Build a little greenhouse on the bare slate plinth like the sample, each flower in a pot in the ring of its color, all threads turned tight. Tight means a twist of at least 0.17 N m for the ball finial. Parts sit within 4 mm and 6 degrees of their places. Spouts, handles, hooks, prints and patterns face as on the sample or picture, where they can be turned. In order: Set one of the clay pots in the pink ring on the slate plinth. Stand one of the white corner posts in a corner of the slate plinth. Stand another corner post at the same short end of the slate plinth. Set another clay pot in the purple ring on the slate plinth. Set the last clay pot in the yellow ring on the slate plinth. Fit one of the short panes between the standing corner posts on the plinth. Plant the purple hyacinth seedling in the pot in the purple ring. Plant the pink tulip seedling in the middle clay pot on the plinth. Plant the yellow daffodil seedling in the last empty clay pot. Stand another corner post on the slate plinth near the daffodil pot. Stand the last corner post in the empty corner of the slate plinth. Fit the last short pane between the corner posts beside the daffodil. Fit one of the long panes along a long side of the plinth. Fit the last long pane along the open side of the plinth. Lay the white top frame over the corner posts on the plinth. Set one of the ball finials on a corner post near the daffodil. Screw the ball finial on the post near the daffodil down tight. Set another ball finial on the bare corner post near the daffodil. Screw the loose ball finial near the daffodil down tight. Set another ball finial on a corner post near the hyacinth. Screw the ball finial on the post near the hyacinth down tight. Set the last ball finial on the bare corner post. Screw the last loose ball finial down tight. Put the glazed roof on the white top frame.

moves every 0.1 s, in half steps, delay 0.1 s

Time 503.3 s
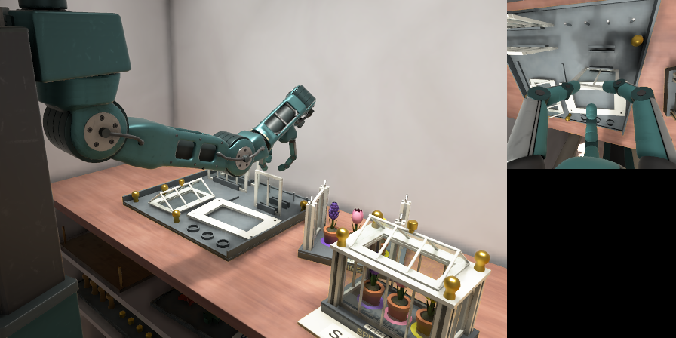C520 R515604545481597517528521406041t500471653i525514652m475514652e488574474

hold
R500500500
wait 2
R502504499t500505500i496498500m504498500
R502510499i492495500m508495500
R500514500t500505500i495497500m504498500
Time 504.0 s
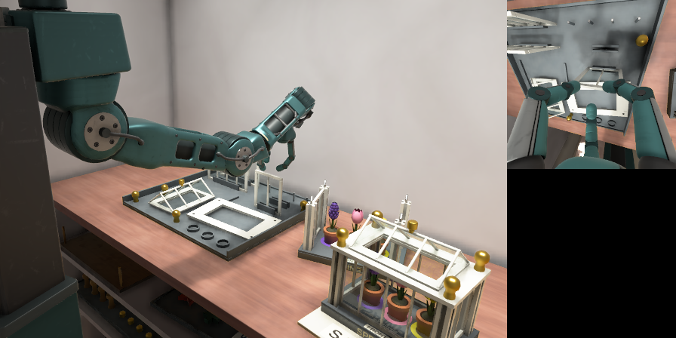C520 R515605545481597517528522407040t500472653i524514652m475514652e488575474

R500516500t500505500i496498500m504498500
R500524500t500501500i499500500
R500534500t500504498i495497498m506497498
R500546500t500502500i499499500m501499500
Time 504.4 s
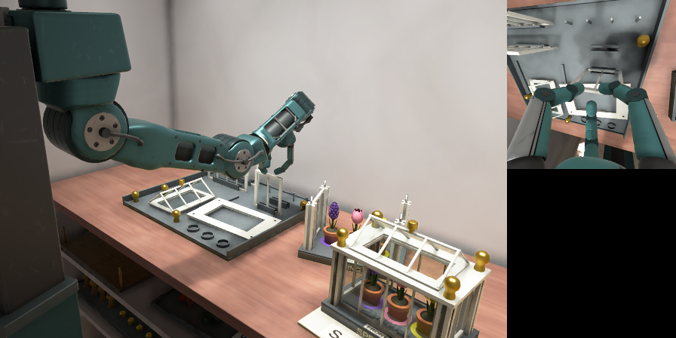C520 R515609545481597517528522407027t500478653i519511652m481511652e487576473

R500550500t500502499i498499499m502499499
R500540500t500504499i496498498m504497498
R500528500t500501501i500500501m500500501
R500512500t500501500i499500500m501499500
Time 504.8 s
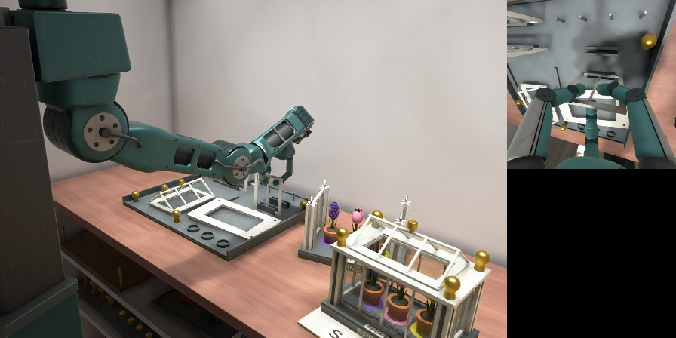C520 R515618545480597517528522407020t500481651i516509651m484509651e486580472

Rt500503499i496498499m504498499
Rt500499500i501501501m499501501
Rt500498501
hold
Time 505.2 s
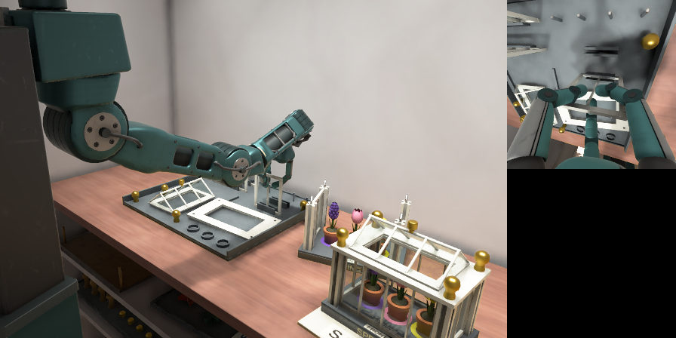C520 R515620545481597517528522407015t500483651i514508651m487508651e486580472

hold
Rt500504500i496498500m504498500
hold
Rt500505500m505497500
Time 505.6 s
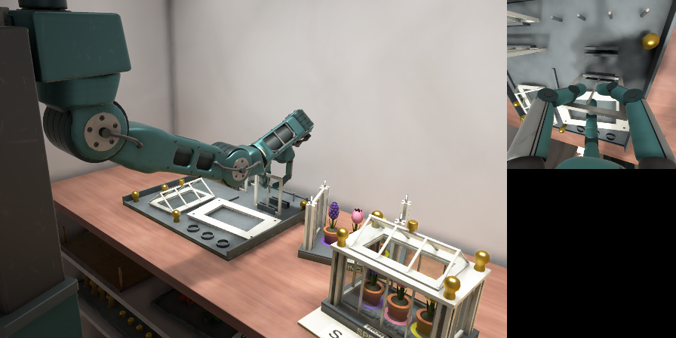C520 R515620545481597517528522407018t500483652i515509652m485509653e486580472

Rt500504500i496498500m505497500
Rt500504500i496498500m505497500
Rt500499500i496498500m500500499
Rt500499500i495497500m500500499
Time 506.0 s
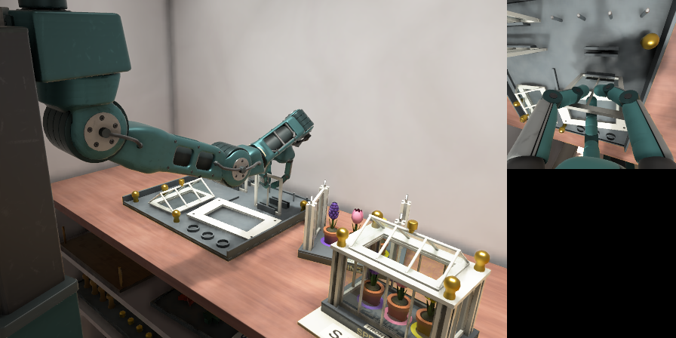C520 R515619545481597517528522407010t500487653i512507653m489507654e486580472

Ri494497500
Rt500501500i498499499m503498499
Rt500505498i494497496m508495496
Rt500509496i490494492m513493493
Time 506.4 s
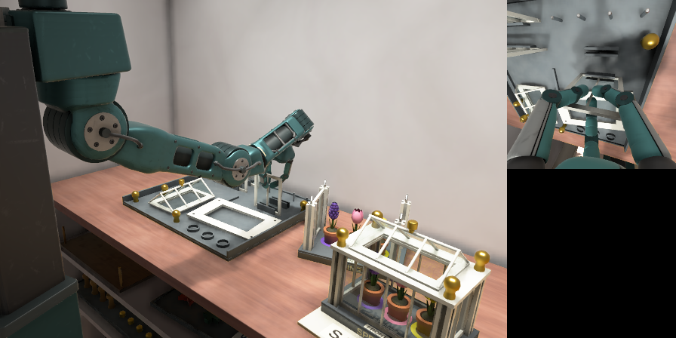C520 R515620545481597517528522407009t500486653i509505653m487507653e486580472

Rt500509496i488493492m514492492
R500492500t500507496
R502480499
R506458494500502500500
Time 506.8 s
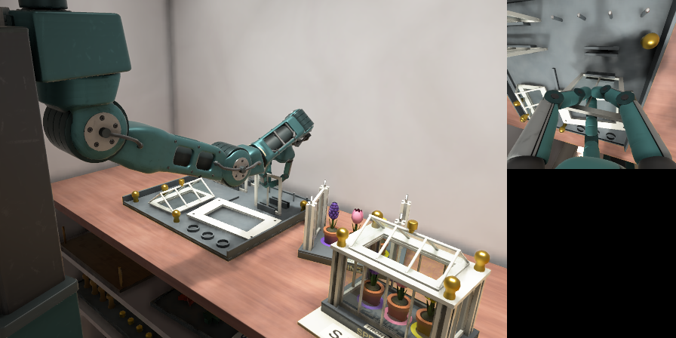C520 R515619545480597517528522407004t500491650i507504651m488507653e486580472

R515436486500506500500
R528420473500514500500
R545416459500522500500
R555414448500526500500
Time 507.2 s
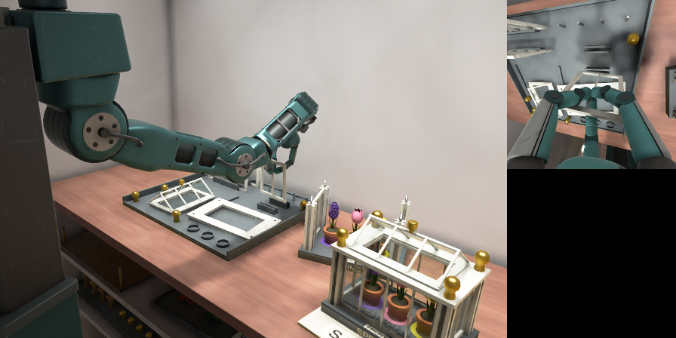C520 R519605542482597518521522405003t500491650i507504651m488507653e489577472

R560416445500528500500
R562420444498528501500
R562420444498528501500
R562424441500530500500
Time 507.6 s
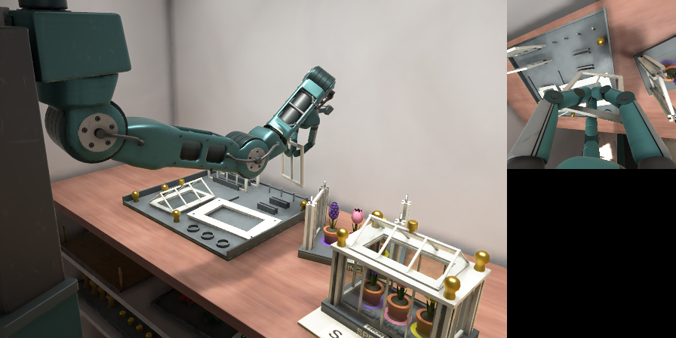C520 R532588530486597521502522402003t500491650i507504651m488507653e496572467

R566430439500532500500
R570446434500534500500
R578464429499536498500
R581484425499538498500
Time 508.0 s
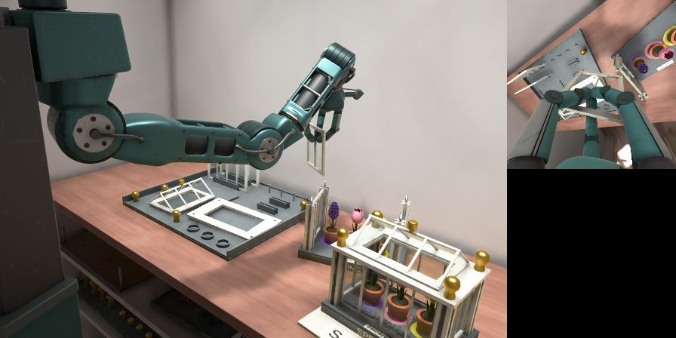C520 R546575517491597524479522405003t500491650i507504651m488507653e503565460

R583496424500538500500
R583502424500538500500
R583502424499540498500
R581502425499540498500
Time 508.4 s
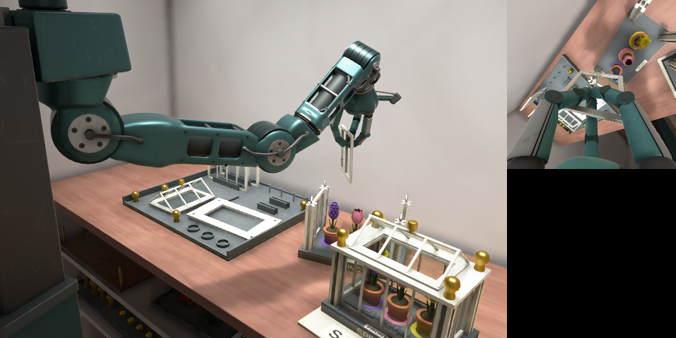C520 R564574501498597526453522414003t500491650i507504651m488507653e508563451

R581502425499538498500
R579502426500538500500
R574504429500536500500
R566506439499532498500
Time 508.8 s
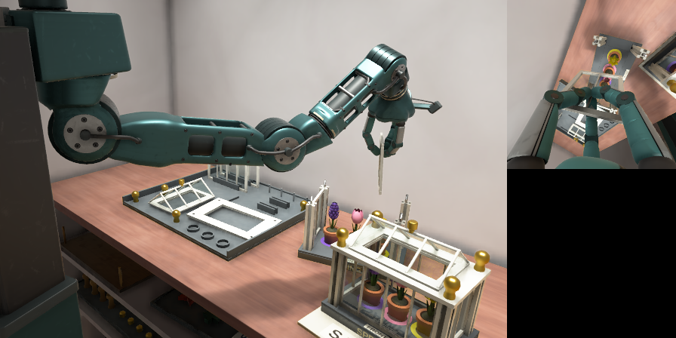C520 R581575485505597525431522431003t500491650i507504651m488507653e513559442

R553506452499526498500
R539506464499520498500
R526506477499512498500
R513504487499506498500
